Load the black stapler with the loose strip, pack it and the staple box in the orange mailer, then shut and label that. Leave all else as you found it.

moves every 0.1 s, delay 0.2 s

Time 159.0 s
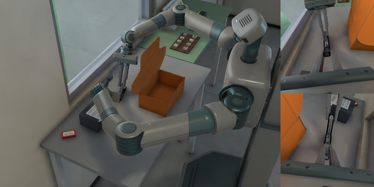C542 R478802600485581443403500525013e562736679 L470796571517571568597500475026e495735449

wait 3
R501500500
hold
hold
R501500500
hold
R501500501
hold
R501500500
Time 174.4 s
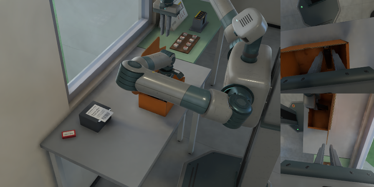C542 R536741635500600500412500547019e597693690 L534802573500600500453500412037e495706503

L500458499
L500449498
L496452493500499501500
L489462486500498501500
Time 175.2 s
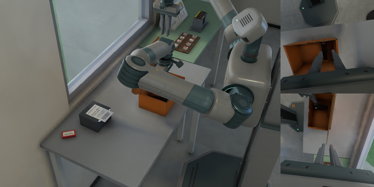C542 R536741635500600500412500547019e597692690 L528782567498600500457499410037e498694490

L446495449500490505500
L444496450500490505500
L442496452500490505500e507507443
L440496454500490506505e508507447
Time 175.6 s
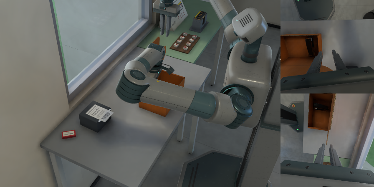C542 R536741635500600500412500547019e597692690 L512781551493600501467499406041e498695469

L439496457500489506500e508508453
L437496459500489506500e508509460
L435497463500489506500e506511467
L432498467500489506504e505510474
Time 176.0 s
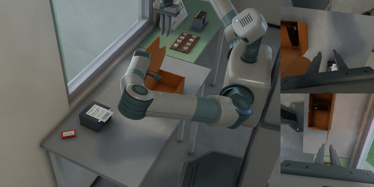C542 R536741635500600500412500547019e597693690 L492780537488599500478498403046e501698453

L431499471501489506500e503510481
L429501475501489506500
L428504479501489506500
L427507483500488507500
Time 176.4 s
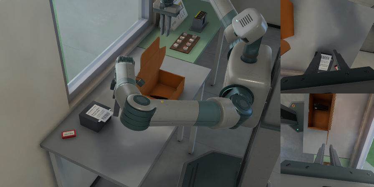C542 R536741635500600500412500547019e597693690 L471779527482598499490497401050e503701446

L428512488500488507500e490514514
L428517491500488507500e488515520
L430523494501488507500e487518523
L432528496501488508500e485522528
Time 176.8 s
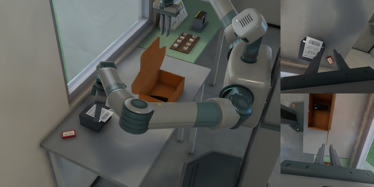C542 R536741635500600500412500547019e597692690 L448783522477597497503497400050e500705448

L435534497501487508500e485526530
L440538498501488508500e485529531
L452537498501489507500
L465533499501492506500
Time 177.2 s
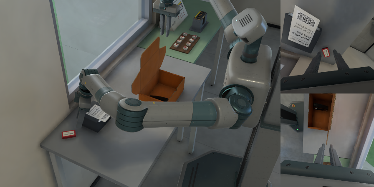C542 R536741635500600500412500547019e597693690 L425794520470595494518499402050e496712456

L480522499500495504500
hold
hold
hold
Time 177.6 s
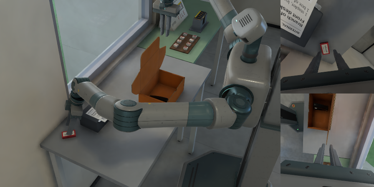C542 R536741635500600500412500547019e597693690 L418801519467594492524500403050e493718461

hold
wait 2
L501499501
hold
L501499501
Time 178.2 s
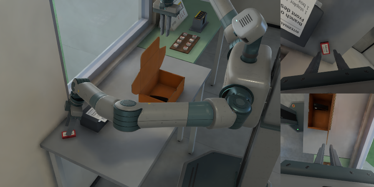C542 R536741635500600500412500547019e597693690 L418802520467594492524500403050e493718461

hold
hold
L500509502501499500500
L499519504
L499527504
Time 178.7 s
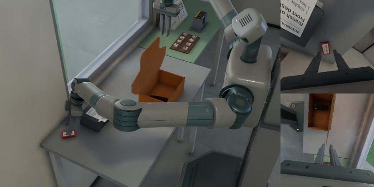C542 R536741635500600500412500547019e597693690 L418803520467594492524500403050e493719461

L499527503
L500519501
hold
L501503500
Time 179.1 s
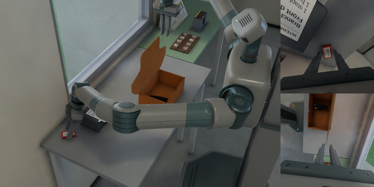C542 R535741635500600500412500547019e597693690 L417811521467594492525500403050e492724463

L501500500500500500495
hold
L501499499500500500495
L501499499
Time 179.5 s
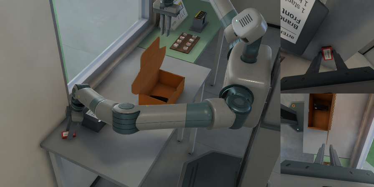C542 R536741635500600500412500547019e597693690 L417811521467594492525500403039e492724463

L501499499500500501495
R501499499
L501499500500500500495
L500499500500500500500e500499504
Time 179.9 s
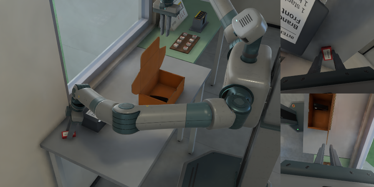C542 R536741635500600500412500547019e597693690 L417811521467594492525500403037e492724463

hold
hold
L501499499
hold
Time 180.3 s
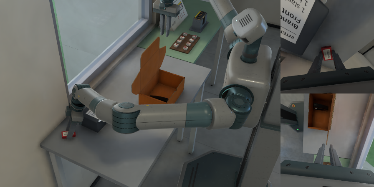C542 R536741635500600500412500547019e597693690 L417811522467594492525500403037e492724464

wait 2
L502488499
L504476499500501500500
L514461499500503500500
L527453498500505500500e509471480
